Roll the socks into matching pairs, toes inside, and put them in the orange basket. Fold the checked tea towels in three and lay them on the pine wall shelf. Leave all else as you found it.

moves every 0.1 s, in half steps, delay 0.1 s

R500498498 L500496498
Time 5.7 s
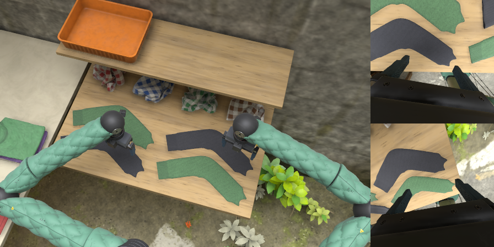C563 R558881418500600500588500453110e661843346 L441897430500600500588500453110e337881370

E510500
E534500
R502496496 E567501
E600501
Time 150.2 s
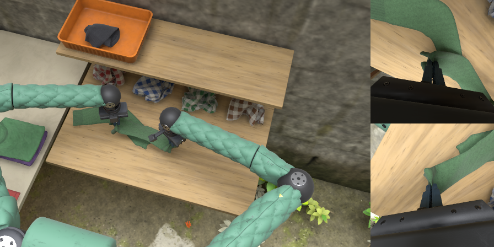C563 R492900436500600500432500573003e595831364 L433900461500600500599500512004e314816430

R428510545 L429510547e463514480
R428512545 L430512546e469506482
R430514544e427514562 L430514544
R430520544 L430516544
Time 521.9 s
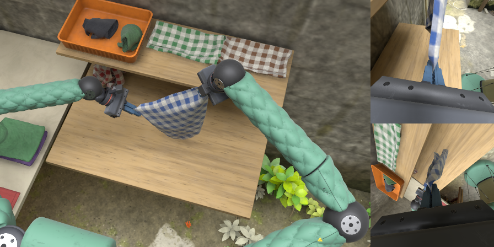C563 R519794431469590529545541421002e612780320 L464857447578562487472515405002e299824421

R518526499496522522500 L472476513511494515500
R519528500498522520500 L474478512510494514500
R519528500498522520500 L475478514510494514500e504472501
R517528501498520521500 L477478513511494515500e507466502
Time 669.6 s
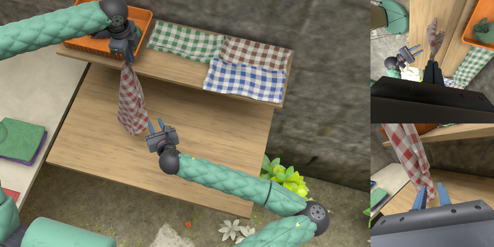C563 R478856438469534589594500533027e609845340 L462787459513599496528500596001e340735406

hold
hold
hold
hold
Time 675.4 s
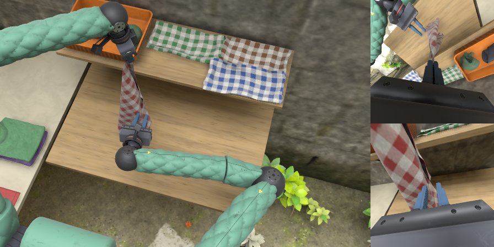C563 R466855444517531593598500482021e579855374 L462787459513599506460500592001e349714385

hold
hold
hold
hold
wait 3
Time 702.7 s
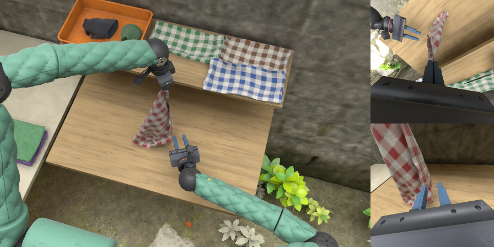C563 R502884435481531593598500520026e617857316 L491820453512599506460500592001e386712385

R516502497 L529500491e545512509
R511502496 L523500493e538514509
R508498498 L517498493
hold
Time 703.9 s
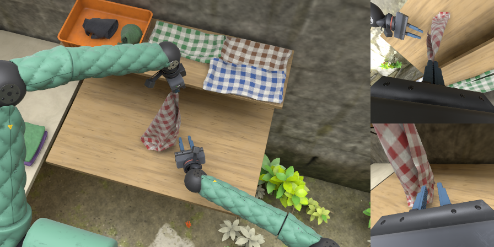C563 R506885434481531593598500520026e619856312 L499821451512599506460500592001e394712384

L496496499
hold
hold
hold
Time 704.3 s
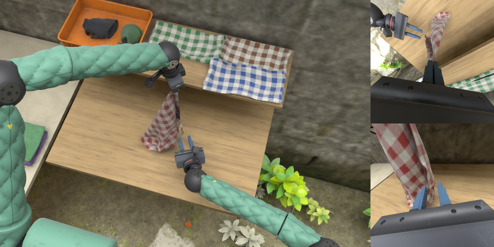C563 R506885435481531593598500520026e619856312 L498821451513599506460500592001e394712384

hold
hold
hold
hold
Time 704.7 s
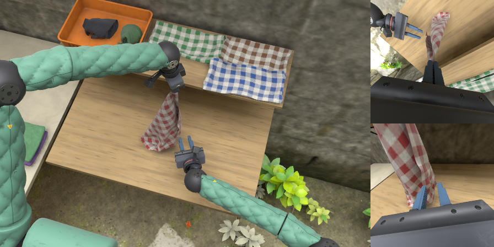C563 R506885434481531593598500520026e619856312 L499821451512599506460500592001e394712384

hold
hold
hold
hold
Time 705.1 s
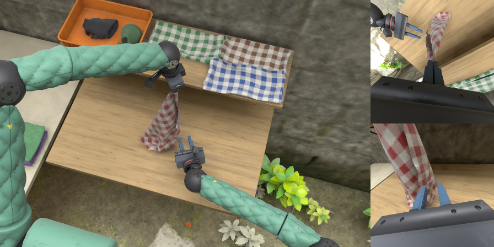C563 R506885435481531593598500520026e619856312 L498821451513599506460500592001e394712384

hold
hold
hold
hold
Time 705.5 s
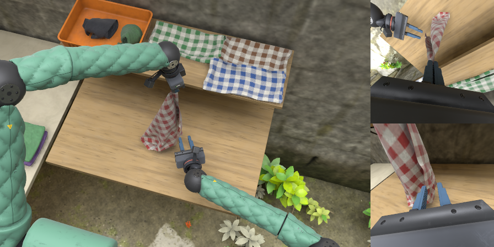C563 R506885435481531593598500520026e619856312 L498821451513599506460500592001e394712384

hold
hold
hold
hold
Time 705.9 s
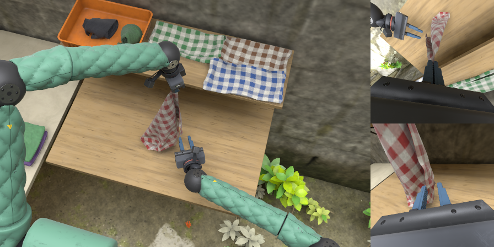C563 R506885435481531593598500520026e619856312 L499821451513599506460500592001e394712384

hold
hold
hold
hold
hold
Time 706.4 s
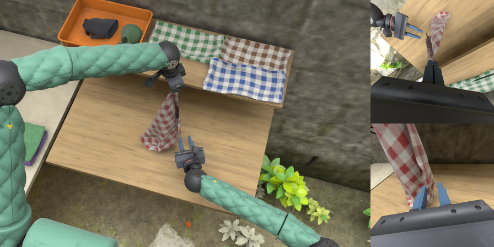C563 R506885435481531593598500520026e619856312 L499821451513599506460500592001e394712384

hold
hold
hold
hold
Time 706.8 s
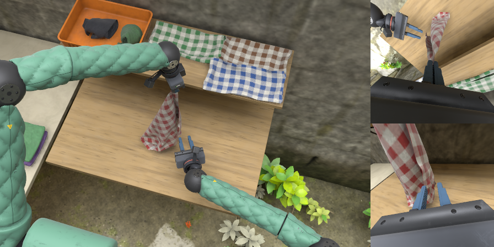C563 R506885435481531593598500520026e619856312 L499821451513599506460500592001e394712384

hold
hold
hold
hold
hold
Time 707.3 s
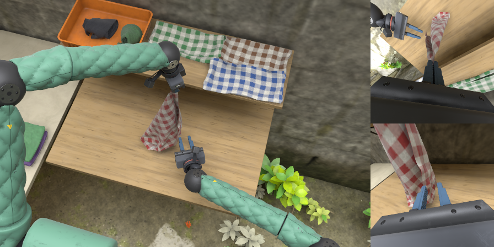C563 R506885435481531593598500520026e619856312 L499821451513599506460500592001e394712384

hold
hold
hold
hold
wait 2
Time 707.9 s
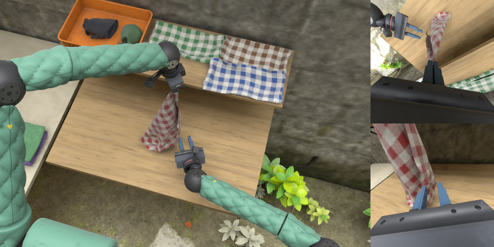C563 R506885435481531593598500520026e619856312 L499821451513599506460500592001e394712384

hold
hold
hold
hold
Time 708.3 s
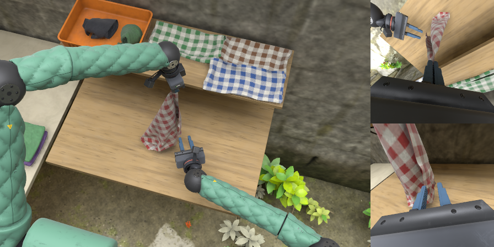C563 R506885435481531593598500520026e619856312 L499821451513599506460500592001e394712384

hold
hold
hold
hold
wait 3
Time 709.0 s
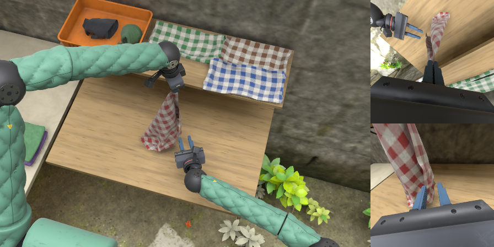C563 R506885435481531593598500520026e619856312 L499821451513599506460500592001e394712384

hold
hold
hold
hold
hold
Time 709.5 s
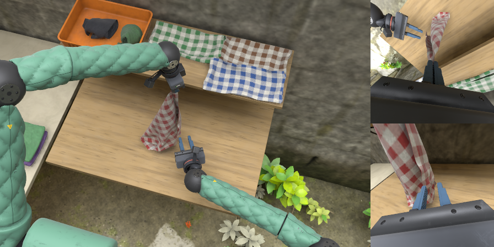C563 R506885435481531593598500520026e619856312 L498821451513599506460500592001e394712384

hold
hold
hold
hold
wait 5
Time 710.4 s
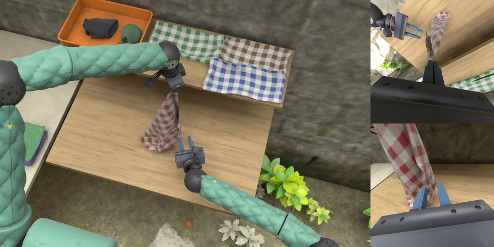C563 R506885435481531593598500520026e619856312 L499821451513599506460500592001e394712384

hold
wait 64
R496498493500504500500
R494498487500510500500
R490498480500518500500
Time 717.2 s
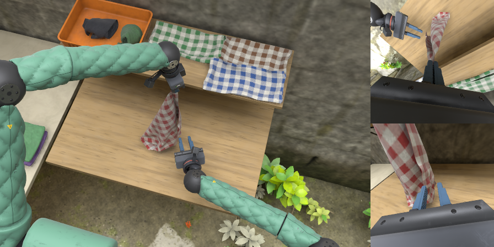C563 R506886434483531594598500518026e619856312 L499821451512599506460500592001e394712384

R487498477500524500497
R486498481500526500500
R485500486500526500500e475532543
R487500491502526499500e473528548
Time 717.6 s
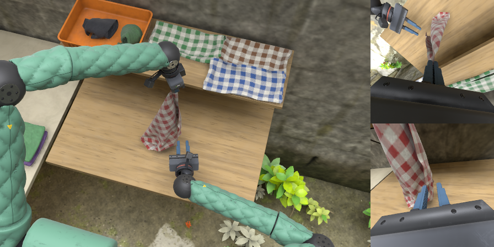C563 R504886430498531595600500502023e615862317 L498821451512599506460500592001e394712384

R487500498502524499500e471530549
R485498500500524500500
R484498501500524500500
R482500501500526500500
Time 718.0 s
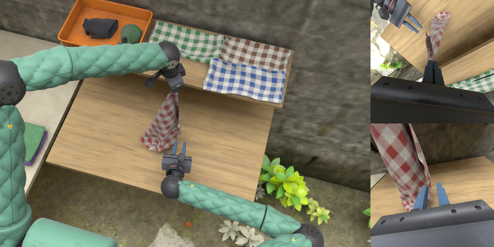C563 R502886430515531594599500485023e609869327 L499821451512599506460500592001e394712384

R480502502500526500500
R476500505500524500500
R476500503499524498500e451528559
R480498502499520498500
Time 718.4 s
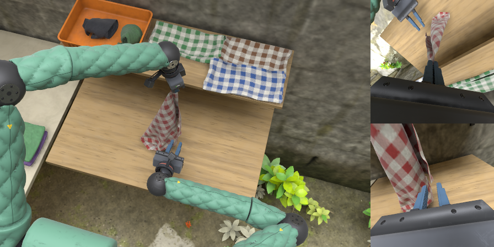C563 R498887430531531590595500468023e600877339 L498821451512599506460500592001e394712384

R484498501500514500500
R490498501500508500500
hold
R498496499
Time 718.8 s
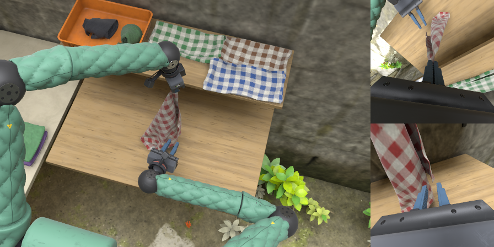C563 R495887431539531587591500459023e593880346 L498821451513599506460500592001e394712384

hold
R498498501
R501502510
R509506522
R514508533e507492496
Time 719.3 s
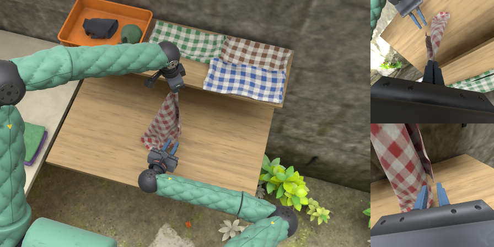C563 R496888432539531587591500459023e593880346 L498821451513599506460500592001e394712384

R517508537e507490496
R514508531e505494496
R509506524e503498497
R504502513
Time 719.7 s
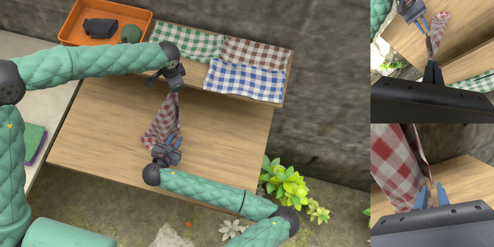C563 R499890439539531587591500459023e594879346 L499821451512599506460500592001e394712384

hold
hold
R497498497500500500477
hold
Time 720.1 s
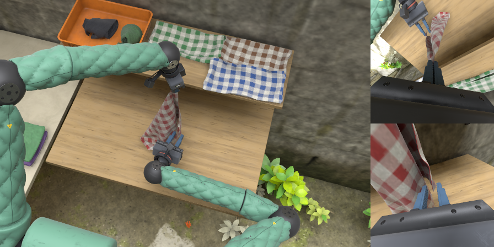C563 R500890441539531587591500459023e594879346 L498821451513599506460500592001e394712384

hold
hold
hold
R498496499
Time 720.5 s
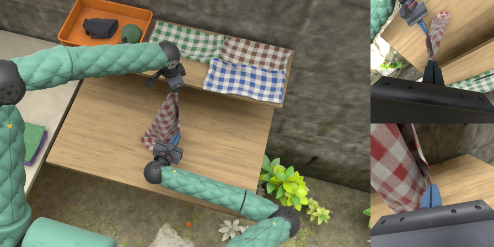C563 R500891441539531587591500459002e594879345 L499821451512599506460500592001e394712384

hold
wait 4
R500494494500492500500 L496494499
R505490488498484501500 L495490497502502499500e497516524
R509482483494476500500 L494486495501506498500e487520531
